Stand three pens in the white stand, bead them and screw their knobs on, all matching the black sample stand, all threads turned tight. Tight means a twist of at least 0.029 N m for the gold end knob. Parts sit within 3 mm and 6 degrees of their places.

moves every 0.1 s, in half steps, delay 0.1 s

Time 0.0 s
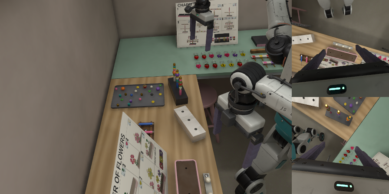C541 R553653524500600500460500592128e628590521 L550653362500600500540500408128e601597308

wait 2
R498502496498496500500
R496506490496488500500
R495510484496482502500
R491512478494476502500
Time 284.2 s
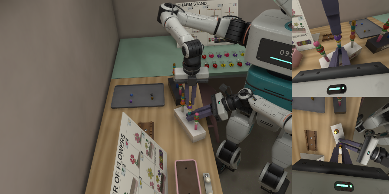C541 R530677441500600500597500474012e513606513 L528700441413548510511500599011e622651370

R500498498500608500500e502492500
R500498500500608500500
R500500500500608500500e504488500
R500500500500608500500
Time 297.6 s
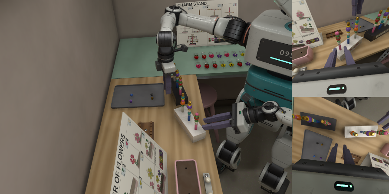C541 R506679466500600500527500404023e522620540 L543694424416548525528500596030e642639350

R471522531500454500500
R471522529500454500500
R471522531500456500500
R471522531500456500500
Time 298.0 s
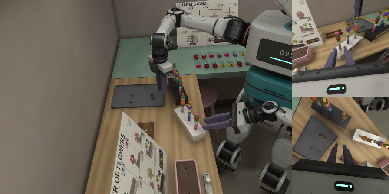C541 R500684473500600500558500419023e525624544 L544694424416548525528500596030e642639350

R471522531500456502500
R471522531500456502500
R471522531500456500500
R471522529500454500500
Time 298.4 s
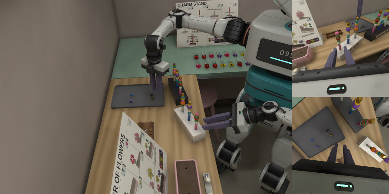C541 R493689480500600500582500442023e527627547 L544694424416548525528500596030e642639350

R471522529500454502500
R473520531500456502500
R473520531502456500500
R471522529502456500500
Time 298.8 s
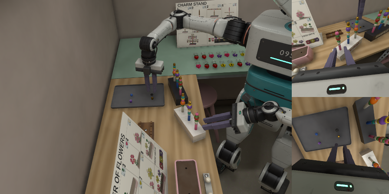C541 R487694487500600500596500473023e529628549 L544694424416548525528500596030e642639350

R471522529500456500500
R471522531500456500500
R471522531500456502500
R471522531500456502500e506510502
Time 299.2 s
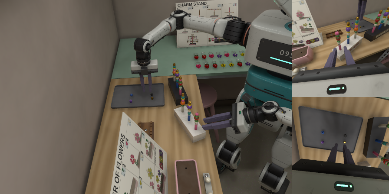C541 R480698493500600500600500507023e530629550 L544694424416548525528500596030e642639350

R473522529500456500500
R473520527500456500500
R477518525500462500500
R483514519500474502500
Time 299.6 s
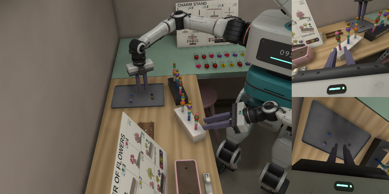C541 R475703499500600500593500536023e530630550 L544694424416548525528500596030e642639350

R490508510500484502500
hold
R500500500
hold
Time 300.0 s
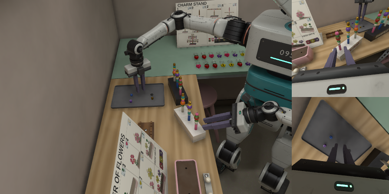C541 R472705501500600499588500548023e530630550 L544694424416548525528500596030e642639350

hold
hold
R514500493500496500500 L488506502
R533502481500490500500 L474512505
R553502468502482500500 L468516507
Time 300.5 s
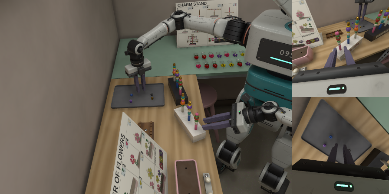C541 R475705500500600500587500550023e531630551 L542695425416548525528500596030e640640351

R565504462502478500500 L466518507
R555520470500482500500 L470518509
R535538481498490498500 L476514507
R514538493 L486508503
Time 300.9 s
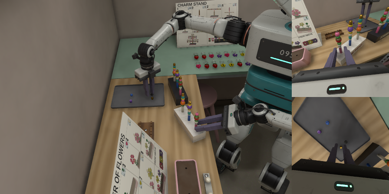C541 R487708493499600501579500561023e532631552 L535699426416548525528500596030e636642354

R504528498
R500514500500500500500
hold
hold
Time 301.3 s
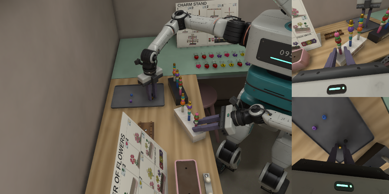C541 R488713493500600500578500562023e532630552 L534699427416548525528500596030e635642355

hold
hold
R500500500500500500497 L500500500500500498497
hold
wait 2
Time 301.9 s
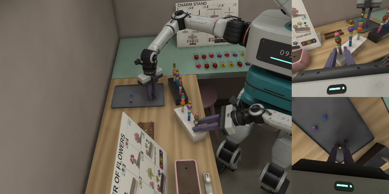C541 R488713493500600500578500562023e532630552 L534700427416548525528500596029e635642355

L500500500500500502497
R500500500500500500497
L500500500500500500497
R500500500500500500497
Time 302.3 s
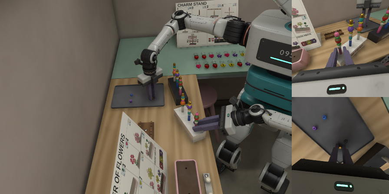C541 R488713493500600500578500562017e532630552 L534700427416548525528500596024e635642355

L500500500500500500497
R500500500500500500497
L500500500500500500497
hold
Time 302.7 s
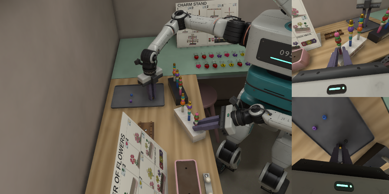C541 R488713493500600500578500562013e532630552 L534699427416548525528500596015e635642355

L500500500500500500497
hold
L500500500500500500497
hold
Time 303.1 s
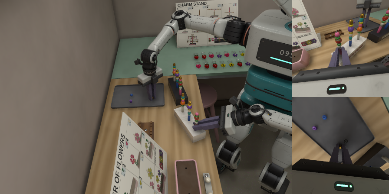C541 R488713493500600500578500562013e532630552 L534699427416548525528500596012e635642355

R500488498
R502466498
R506450492500494500500
R511448482500486500500
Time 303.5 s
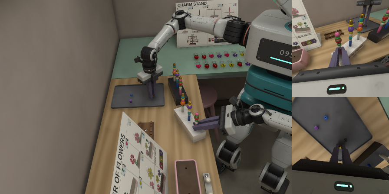C541 R488708492500600500578500562013e532630552 L534699427416548525528500596011e635642355

R517456475500476500500
R521466471500468500500
R523472469500464498500
R523472465500462498500
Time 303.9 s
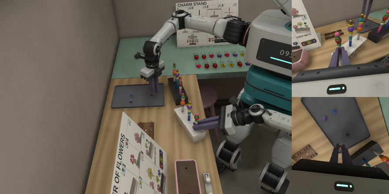C541 R493698486500600500561500579013e531629551 L534699427416548525528500596011e635642355

R523472463500462500500
R525470463500462500500
R525470465500464500500
R525470465500464500500
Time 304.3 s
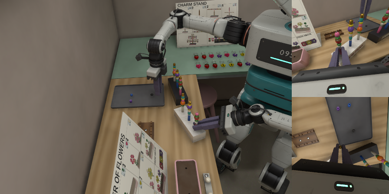C541 R497692479500600500539500592013e528627548 L534699427416548525528500596011e635642355

R527470465500462498500
R525470463500462498500
R525470463500464500500
R527472463500464500500
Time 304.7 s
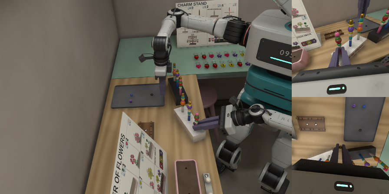C541 R504685470500600500508500600013e523623542 L534699427416548525528500596011e635642355

R525470463500464500500
R525470465500462498500
R525470465500462498500
R525472465500464500500
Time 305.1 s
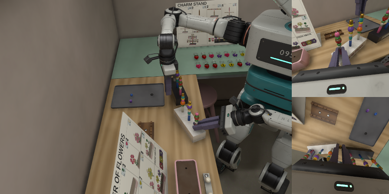C541 R510678462500600500480500598013e519619536 L534699427416548525528500596011e635642355

R523474465500464500500
R519478471500464500500e489476474
R521482469500462500500
R527482461498462500500
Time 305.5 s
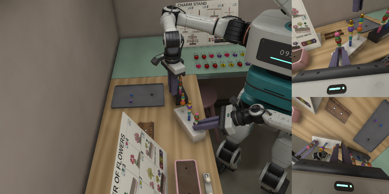C541 R515673455499600500453499588013e517614529 L534699427416548525528500596011e635642355

R530484457500464498500
R530488459500464498500
R527492461500462500500
R527494463500462500500
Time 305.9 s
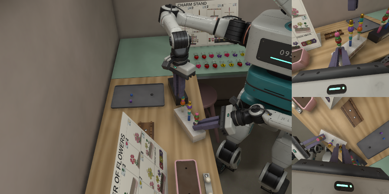C541 R521670446500600501430499571013e514610520 L534699427416548525528500596011e635642355

R525496463498464498500
R525498463498464498500e495482464
R525498465500464500500
R525498465500462500500
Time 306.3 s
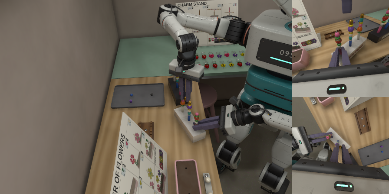C541 R527670438500600501413500549013e512606511 L534699427416548525528500596011e635642355

R525500465498462500500
R525502465498464500500
R525502465500464500500
R525502463500464500500
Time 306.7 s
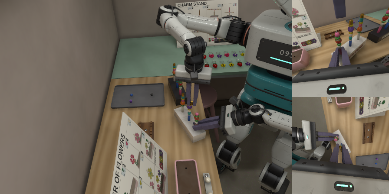C541 R532670431500600500403500525013e512605505 L534699427416548525528500596011e635642355

R521502469498468500500
R515502477498476500500e503490474
R511500486500486500500
hold
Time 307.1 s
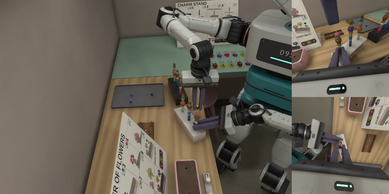C541 R536670425500600500400500504013e512603497 L534699427416548525528500596011e635642355

hold
hold
hold
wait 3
R498510504500500500494
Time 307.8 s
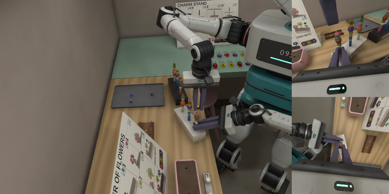C541 R536670425500600500400500503013e512603496 L534699427416548525528500596011e635642355

R496520508500500500494
R498522506500500500494
R500520502
R500516500
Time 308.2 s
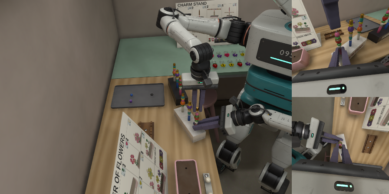C541 R536674426500600500400500503013e511604497 L534699427416548525528500596011e635642355

R500514500
R500510500
R500506500
hold
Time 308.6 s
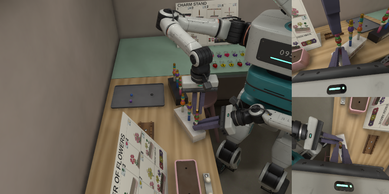C541 R536677426500600500400500503012e511606497 L534699427416548525528500596011e635642355

R500502500500506500500
R498502500500544500500
R498502500500584500500
R498502500500602500500e504488500
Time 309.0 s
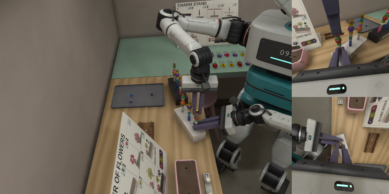C541 R536677426500600500401500517012e511606497 L534699427416548525528500596011e635642355

R500502500500604500500
R500502500500606500500
R500502500500606500500e504486498
R500502500500604500500
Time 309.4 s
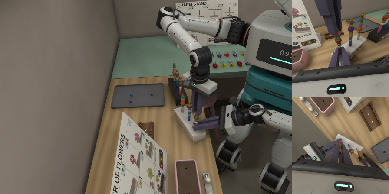C541 R536677426500600500442500582012e512604497 L534699427416548525528500596011e635642355

R500502500500604500500
R500502500500606500500
R500502500500606500500e504486500
R500502500498604500500
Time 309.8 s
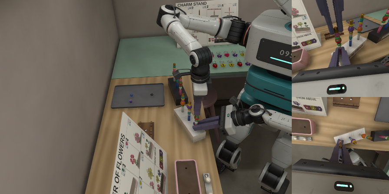C541 R536677426500600501519499598012e512602497 L534699427416548525528500596011e635642355

R500502500498604500500
R500502500500604500500e504488502
R500502498500606500500
R500502498500606502500
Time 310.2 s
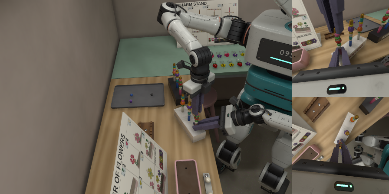C541 R536677426500600500588500547012e513598497 L534699427416548525528500596011e635642355

R500502498500604500500e506484498
R500502498498604500500
R500502498498606502500
R500502500500606502500e506484498
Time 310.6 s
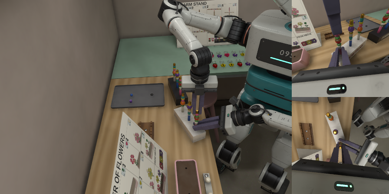C541 R536677426500600500598500479012e514596497 L534699426416548525528500596011e635642355

R500502500500604500500
R500502498500604500500
R500502498500604500500e510480496
R500502498500604500500
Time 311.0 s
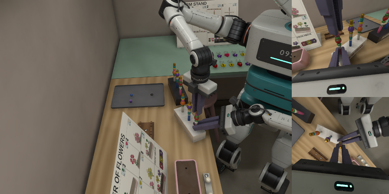C541 R536677426500600500544500410012e516591496 L534699427416548525528500596011e635642355

R500502498500606500500e500500500
R500502500500606500500
R498502500500604500500
R500502498500604500500
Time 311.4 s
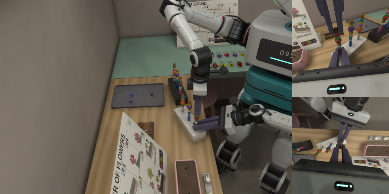C541 R536677426500600500466500406012e517590496 L534699427416548525528500596011e635642355

R500502498500598502500
R500502498500560500500
R500502500500520500500
hold
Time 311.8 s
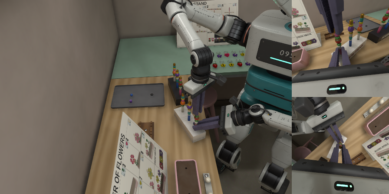C541 R536677426500600500422500437012e518588495 L534699427416548525528500596011e635642355

hold
R500502500500500500510
R500502500500500500509
hold
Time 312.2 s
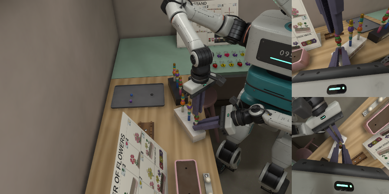C541 R536677426500600501421500439020e518588495 L534699427416548525528500596011e635642355

hold
R500498500500492500500
R500498500500454500500
R498500500500414500500e492514506
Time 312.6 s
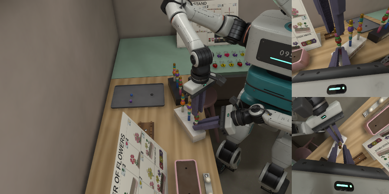C541 R536677426500600501431500428021e518589495 L534699427416548525528500596011e635642355

R498502500500396500500
R500500500500394500500
R500500500500394498500e492514504
R500500500500394498500
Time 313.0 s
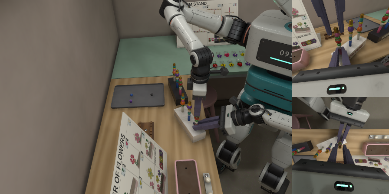C541 R536677426500600500493500400021e516592496 L534699427416548525528500596011e635642355

R500500500500394500500
R500500500498394500500
R500500500500392500500e496510504
R500500500500392500500
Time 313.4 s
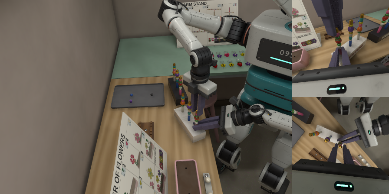C541 R536677426500600500575500434021e514596496 L534699427416548525528500596011e635642355

R500500500500394500500
R500500500500394500500 L500500500
R500500500500394500500e496510502
R500500500500394500500
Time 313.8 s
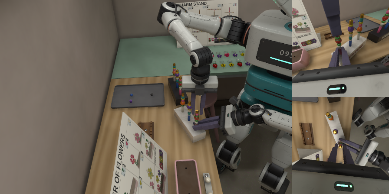C541 R536677426500600500600500508021e513599497 L534699427416548525528500596011e635642355

R500500500500394500500
R500500500500394500500e496512500
R500500500500394500500
R500500500500394500500e498508500
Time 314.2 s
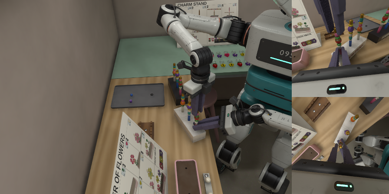C541 R536677426500600500570500571021e512601497 L534699427416548525528500596011e635642355

R500502500502394500500
R500500500500392500500
R500500500500392498500e498508500
R500500502502394500500
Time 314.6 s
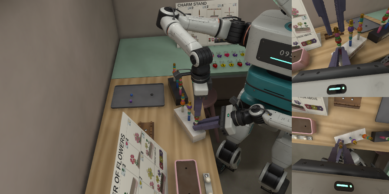C541 R536677426500600500496500600021e512604497 L534699427416548525528500596011e635642355

R500500500500394500500
R502500500500394500500
R500500500500394500500e498508498
R500500500500394500500
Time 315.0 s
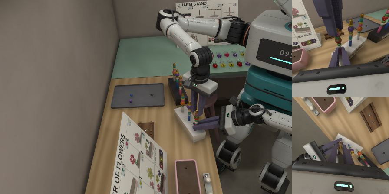C541 R536677426500600500419500558021e511606497 L534699427416548525528500596011e635642355

R500500500500394500500e500504496
R500500500500400500500
R500500500500438500500
hold
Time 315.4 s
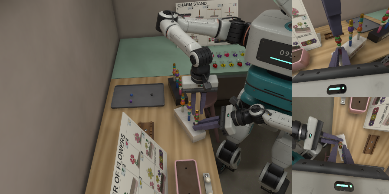C541 R536677426500600500400500498021e511607497 L534699427416548525528500596011e635642355

R500500500500498500500
hold
R500500500500500500479 L500500500500500500494
L500500500500500500494
L500500500500500500494
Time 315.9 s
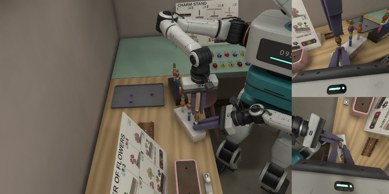C541 R536677426500600500400500494016e511608497 L534699427416548525528500596011e635642355

hold
R500500500500508500500
R500500500500546500500
R500500500500586500500e502492500
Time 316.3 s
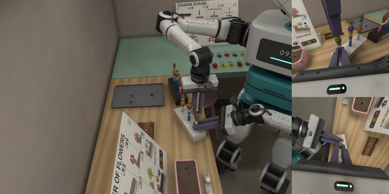C541 R536677426500600500400500509012e511608497 L534699427416548525528500596011e635642355

R500500500500604500500
R500500500500608500500e504486498
R500500500500608500500
R500500500500608500500
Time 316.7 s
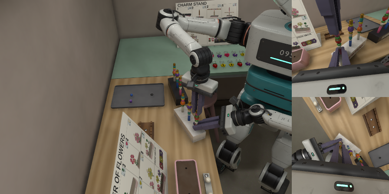C541 R536677426500600500430500572012e511606497 L534699427416548525528500596011e635642355

R500500500500608500500
R500500498500608500500e504486500
R500500498500608500500
R502500498500608500500
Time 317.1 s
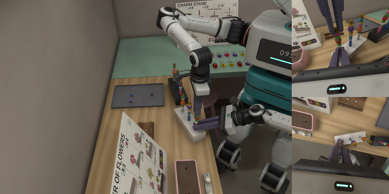C541 R536677426500600501515499599012e512603496 L534699427416547525528500596011e635643355

R500500500498608500500e504488502
R500500500498608500500
R500500498500608500500
R500500498500608500500
